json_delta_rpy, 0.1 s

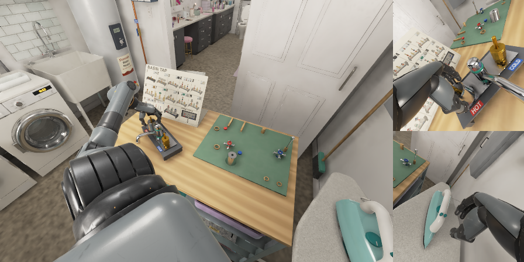R 527 -238 1109, 0 0 -100, 98 18 0, 34, tips 17 21 123, 26 72 125, 6 72 125, -15 72 121. L 277 727 972, 2 0 -100, -97 23 -2, 57, tips 17 -10 124, 27 -84 125, 6 -84 125, -13 -40 65. Base. Head 54 45. Camera 98 66 1546, 42 57 -71, 81 -59 0

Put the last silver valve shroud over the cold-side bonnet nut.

{"left": {"position": {"x": 0.0, "y": 0.0, "z": 5.0}, "grip": 0.60}}
